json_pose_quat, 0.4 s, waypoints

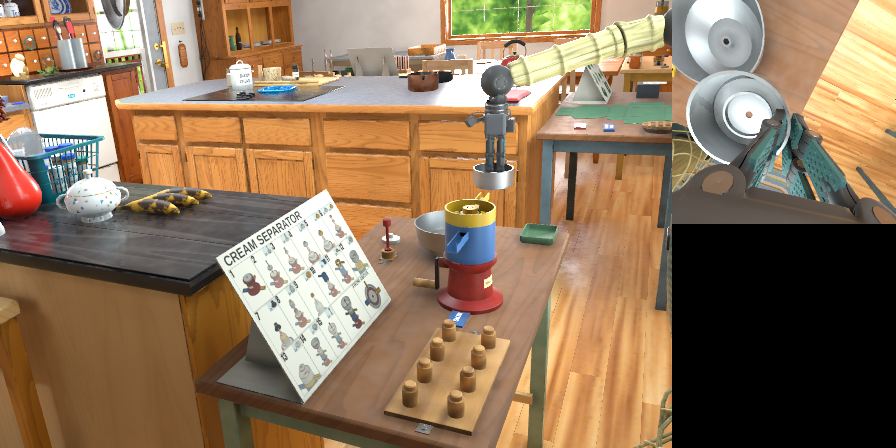R 648 -486 207, 0 1 -100, 17 -99 -1, 8. Base. Camera 206 1205 668, 47 -82 -34, -88 -48 -7
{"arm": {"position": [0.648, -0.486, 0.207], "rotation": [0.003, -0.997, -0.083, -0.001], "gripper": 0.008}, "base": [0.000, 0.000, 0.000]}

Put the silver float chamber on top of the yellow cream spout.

{"arm": {"position": [0.645, -0.397, 0.257], "rotation": [0.002, -0.977, -0.215, 0.001], "gripper": 0.000}, "base": [0.000, 0.000, -0.001]}
